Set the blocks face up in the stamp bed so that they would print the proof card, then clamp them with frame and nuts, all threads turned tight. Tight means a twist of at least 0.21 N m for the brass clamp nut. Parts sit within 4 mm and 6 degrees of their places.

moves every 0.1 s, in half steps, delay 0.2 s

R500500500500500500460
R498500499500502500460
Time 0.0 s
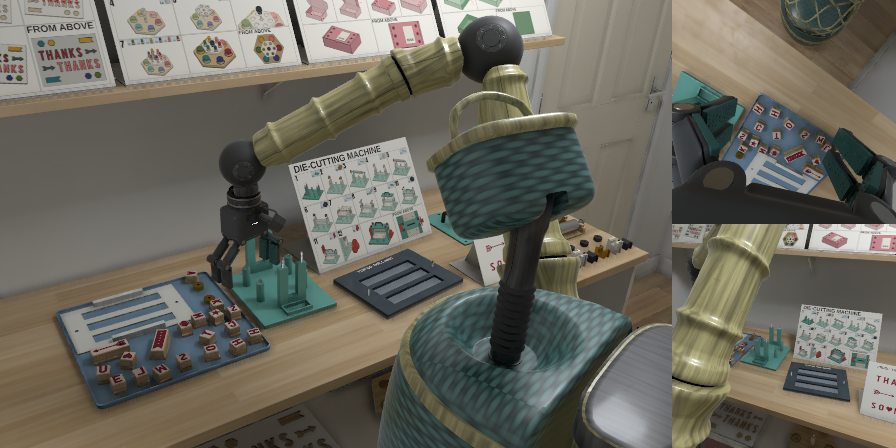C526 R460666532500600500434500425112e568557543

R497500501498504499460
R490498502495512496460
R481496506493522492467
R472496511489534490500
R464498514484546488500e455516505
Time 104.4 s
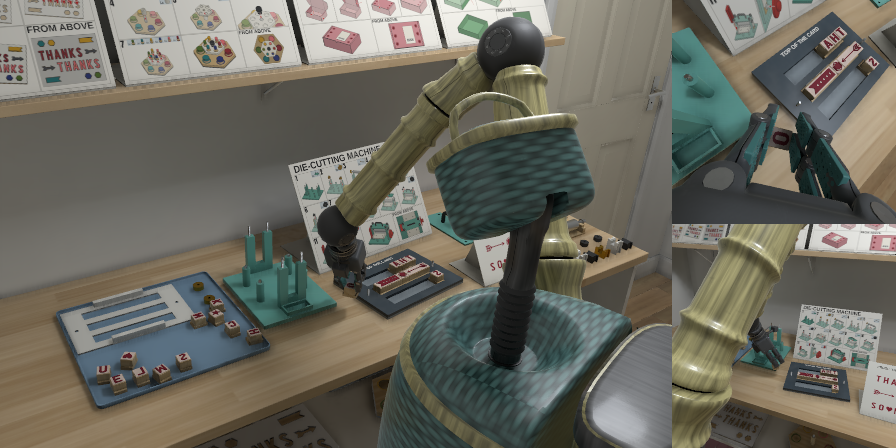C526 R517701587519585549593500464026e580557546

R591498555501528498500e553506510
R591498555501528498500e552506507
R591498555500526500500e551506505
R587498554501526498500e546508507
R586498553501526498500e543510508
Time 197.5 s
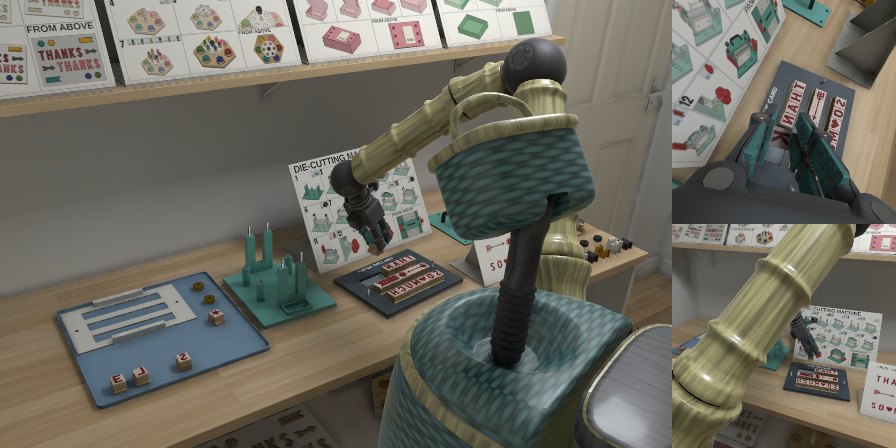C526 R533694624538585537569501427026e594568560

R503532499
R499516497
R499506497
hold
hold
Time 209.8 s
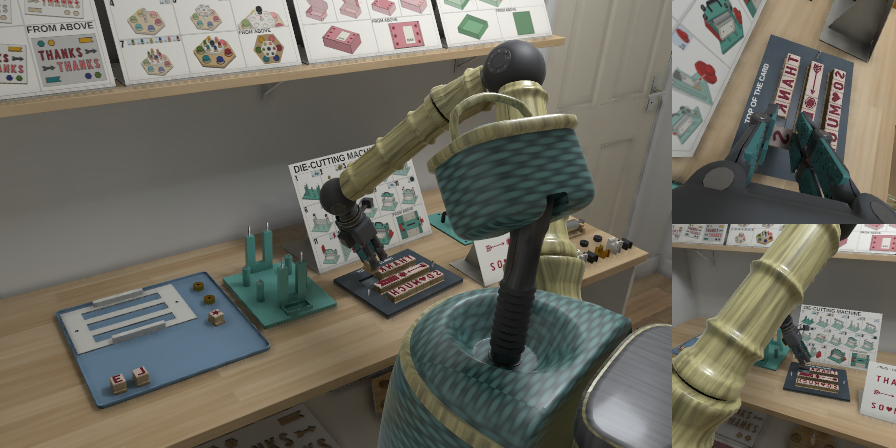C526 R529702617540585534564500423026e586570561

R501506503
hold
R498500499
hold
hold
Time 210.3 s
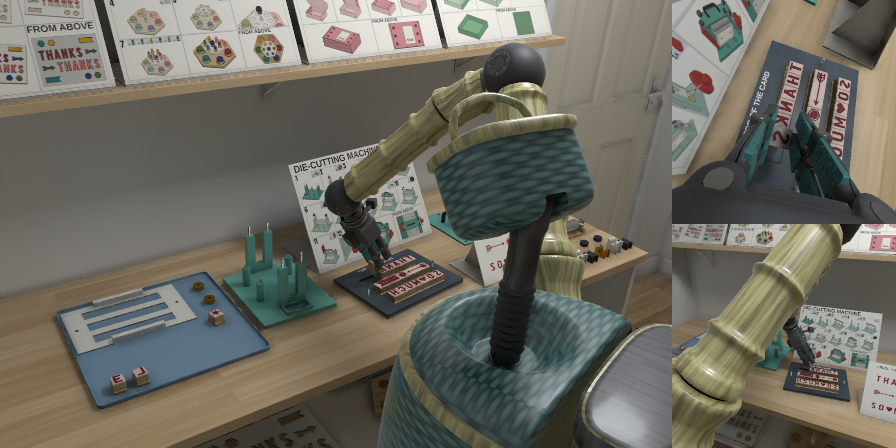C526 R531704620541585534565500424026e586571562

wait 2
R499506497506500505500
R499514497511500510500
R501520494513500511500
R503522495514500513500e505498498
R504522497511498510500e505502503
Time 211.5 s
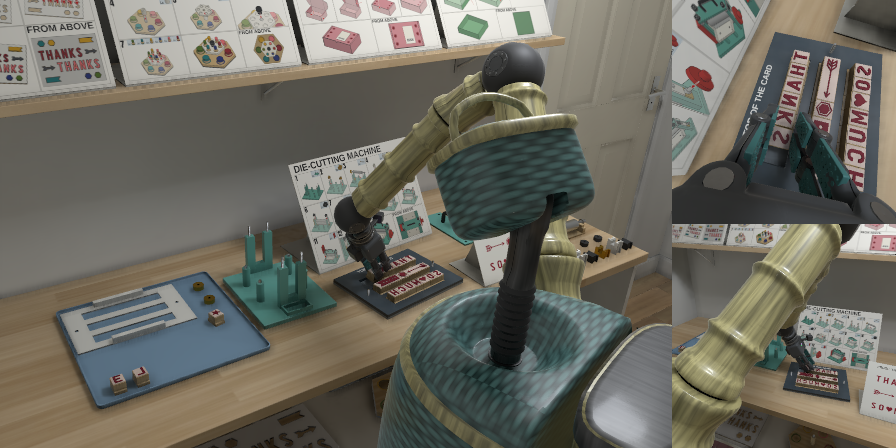C526 R532711619532584545564516425026e585571562

R496508507483500485500
R497508505488500488500
R497502501495500493500
hold
hold
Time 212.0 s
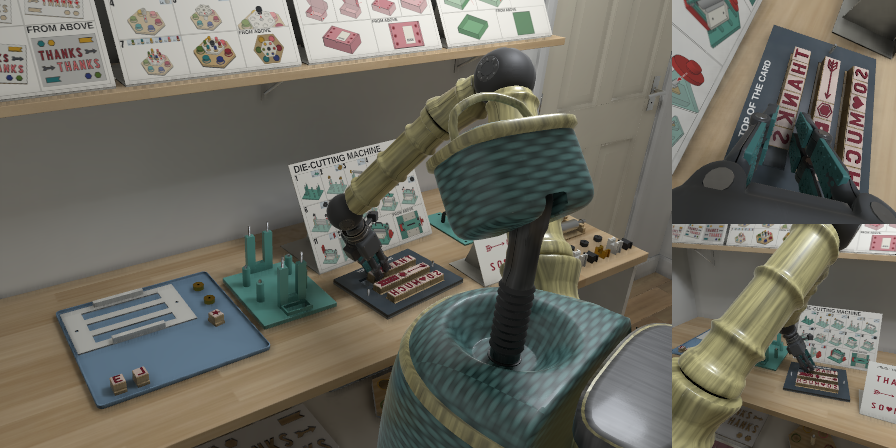C526 R532713620540585535565501424026e582574565

hold
R500502500499500502510
hold
hold
hold
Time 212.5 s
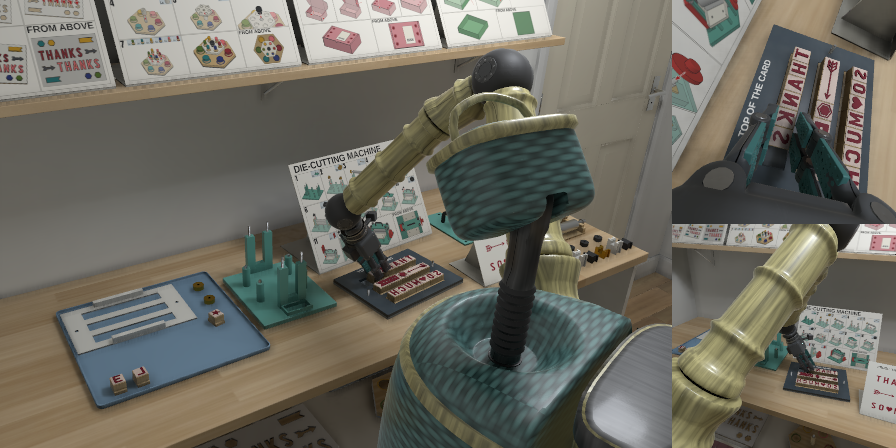C526 R532713620540585535565501424031e581575565

hold
hold
R501490498
R499478497e513494495
R496458494e520484487
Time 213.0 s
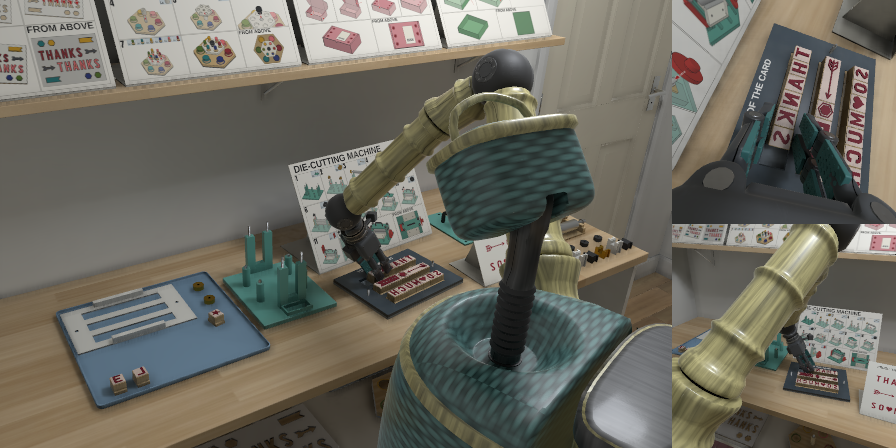C526 R532713620540585535565501424036e582575565

R495446487e518476477
R484454465e504474473
R473474442e485478477
R459490424499498497500e467480477
R450498411e452482475
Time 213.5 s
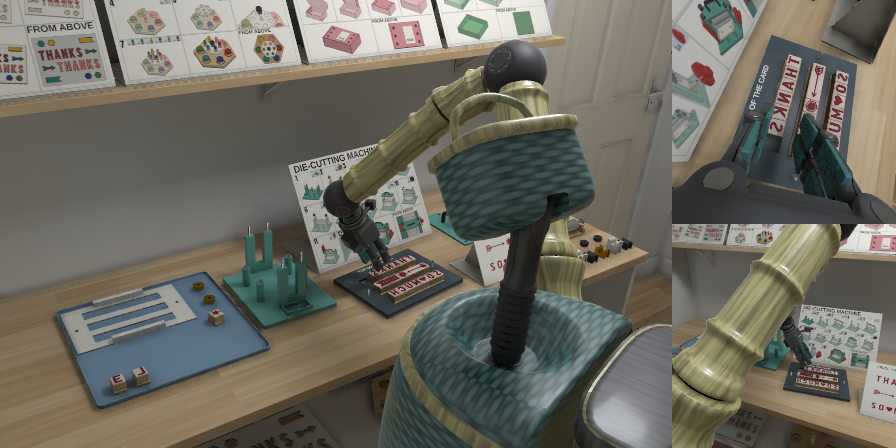C526 R529702615540585535565501424036e585570561

R442500409e445484476
R437500414500500500500e442488476
R432502420e440492477
R429500427500498500500e437496478
R425500435
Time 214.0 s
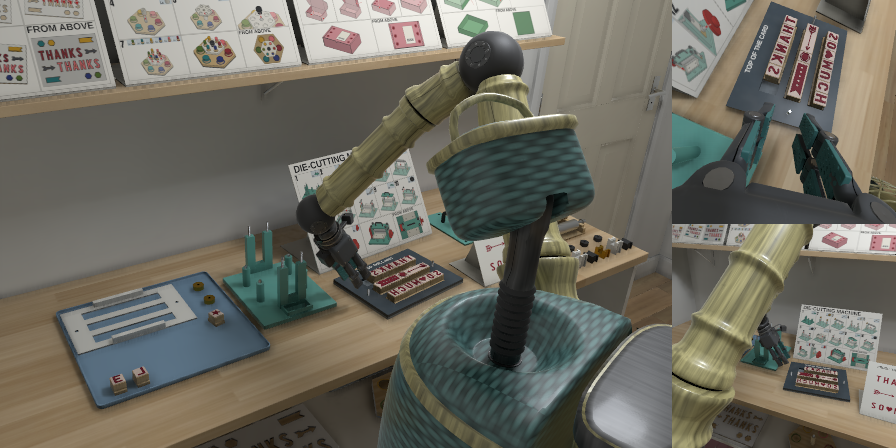C526 R514702591540584536566501425036e572565554

R422500442
R415500450497498501500e435510484
R413500455e437514487
R410502465e433518487
R405500472e431522486
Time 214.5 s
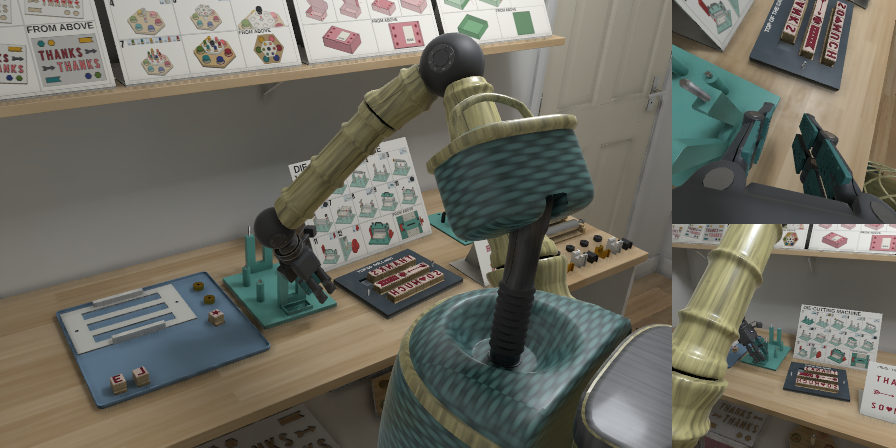C526 R492702575540584536567500426036e554565547

R401500479500498500500e433526487
R398500486e431530486
R396502494e430534488
R392502499501498503500e429540490
R392502507e431544491
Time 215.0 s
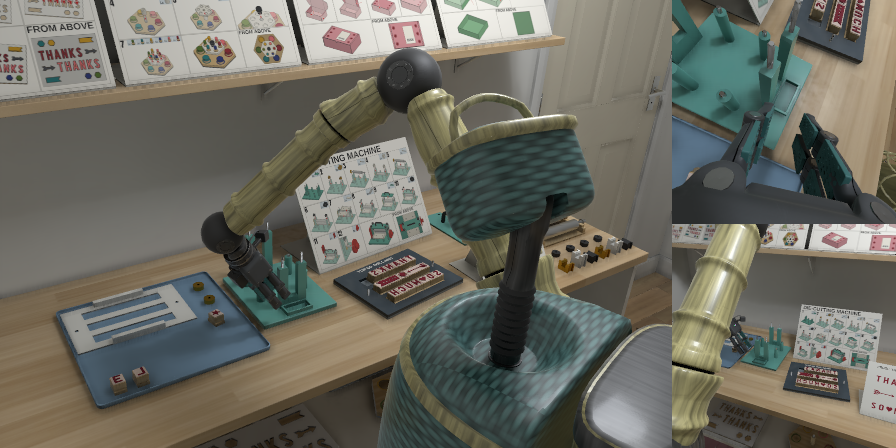C526 R466702569540584536568500426036e534571543

R400502514500498500500e435546491
R418506513500498500500e445542493
R441512511e462534497
R467512508501498503500
R487512505
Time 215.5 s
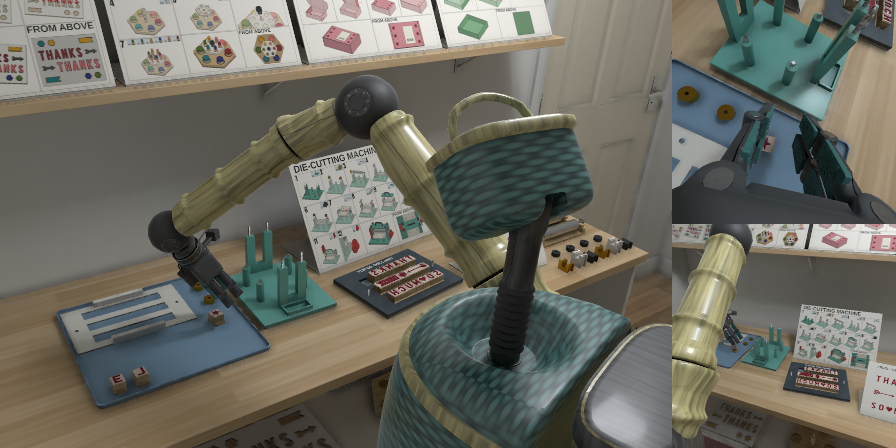C526 R440703571539585536568499427036e516583541

hold
R500502500
hold
hold
hold
R502510501
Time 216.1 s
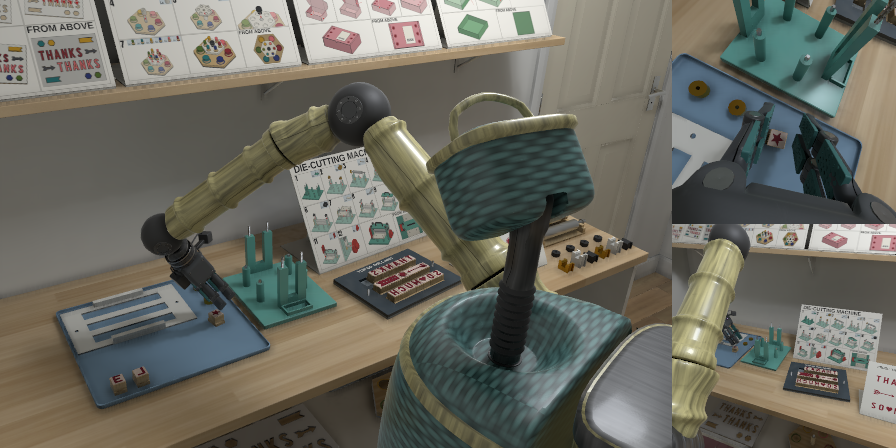C526 R437705572538585537569500428036e513587541

R502522501
R502530501
R500532500
R501526498
R500518500
R500508500
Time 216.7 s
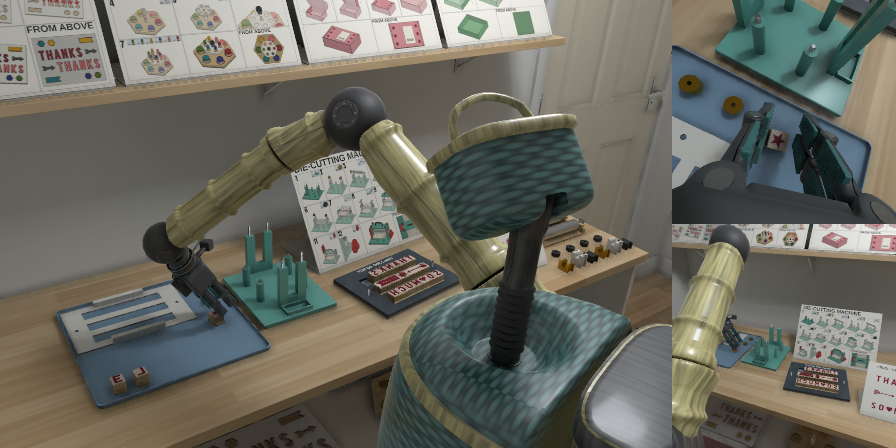C526 R437711572538585536569500428036e511590541

R500504500
R501500498500500500464
R501500498
hold
R500500500
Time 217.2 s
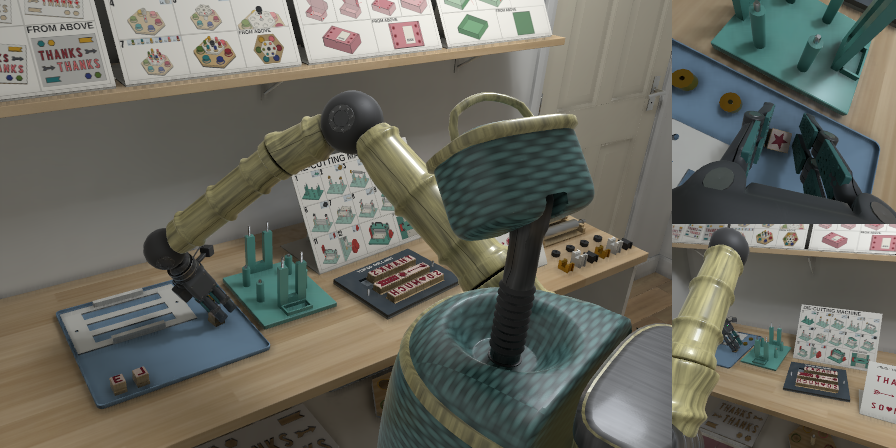C526 R437714572538585537569500428036e510591542

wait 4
R502502501
hold
hold
hold
R500492500
R500480500e510492503
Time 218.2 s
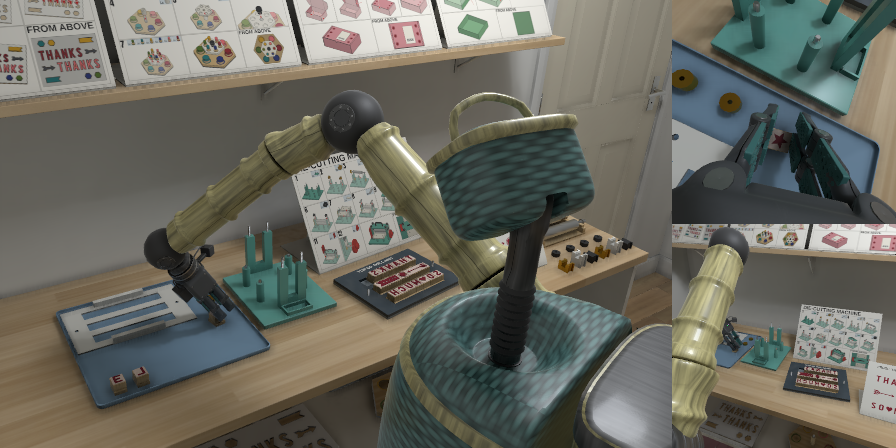C526 R437714572538585537569500428026e510591542

R500456500e518482500
R500438500e523470493
R504428497500502500500e525464490
R512428495501508498500e527464491
R529436492501520498500
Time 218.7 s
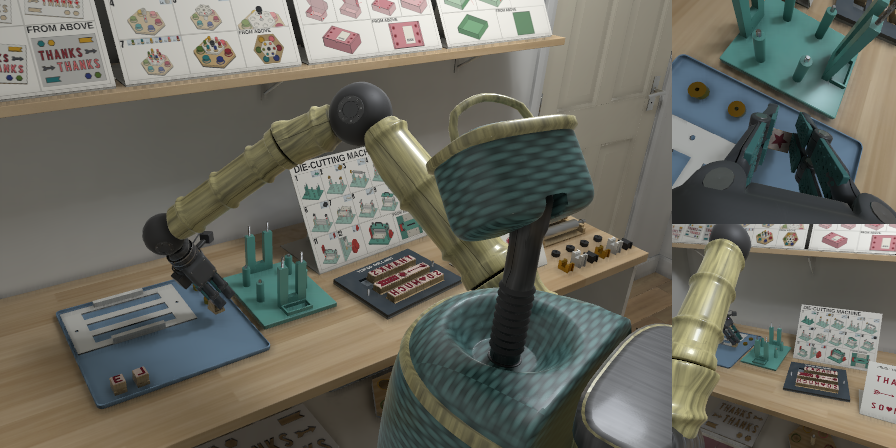C526 R437703572538585536569500427026e513587541

R545448489500532500500
R563470484500546500500
R578488482500558500500
R586498484499564497500e541484520
R584498487499566497500
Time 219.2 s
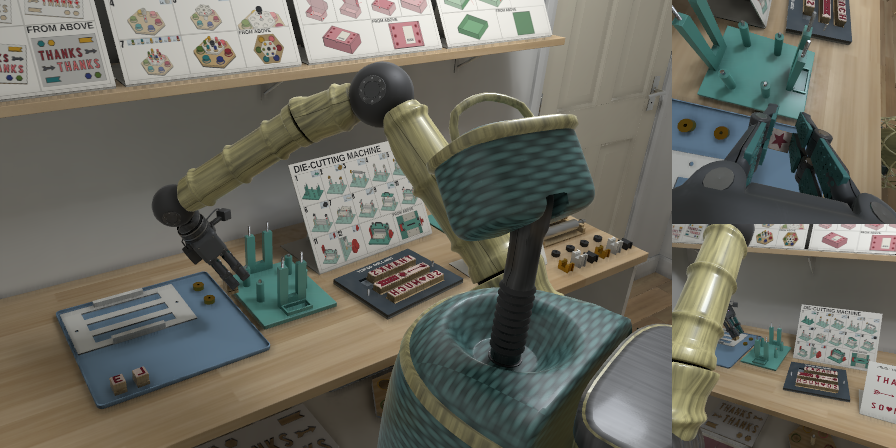C526 R449690569547585525545501411026e522577539

R581500493498566499500
R578500496498566499500
R576500499498566499500
R573502505500566500500e564488529
R569500509500566500500e567490531
